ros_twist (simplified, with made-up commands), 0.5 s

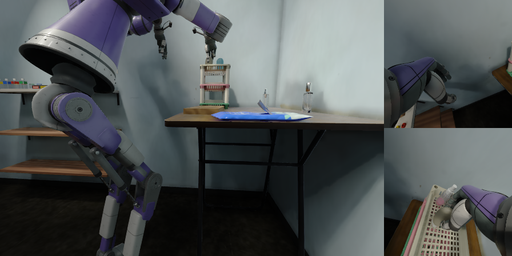R 653 -59 1054, 0 0 -100, 97 26 0, 30, tips 15 21 125, 24 67 126, 6 67 125, -10 43 55. L 525 228 1101, 0 0 -100, -82 -57 0, 43, tips 15 -18 124, 24 -75 125, 6 -76 125, -10 -40 66. Base. Camera -369 -665 806, 80 58 -16, 59 -81 0

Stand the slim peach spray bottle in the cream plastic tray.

right_twist: {linear: {x: -0.002, y: -0.020, z: 0.099}, angular: {x: 0.00, y: 0.00, z: 0.00}}
right_gripper: {position: 0.053}
right_thumb: {thumb_x: 0.000, thumb_y: -0.016, thumb_z: 0.000}
right_index: {index_x: 0.000, index_y: 0.027, index_z: 0.000}
right_middle: {middle_x: 0.000, middle_y: 0.025, middle_z: 0.000}
right_ring: {ring_x: 0.000, ring_y: -0.001, ring_z: 0.016}
left_twist: {linear: {x: 0.000, y: 0.000, z: 0.000}, angular: {x: 0.00, y: 0.00, z: 0.00}}
left_gripper: {position: 0.043}
left_thumb: {thumb_x: 0.000, thumb_y: 0.000, thumb_z: 0.000}
left_index: {index_x: 0.000, index_y: 0.000, index_z: 0.000}
left_middle: {middle_x: 0.000, middle_y: 0.000, middle_z: 0.000}
left_ring: {ring_x: 0.000, ring_y: 0.000, ring_z: 0.000}
cmd_vel: {linear: {x: 0.000, y: 0.000}, angular: {z: 0.000}}
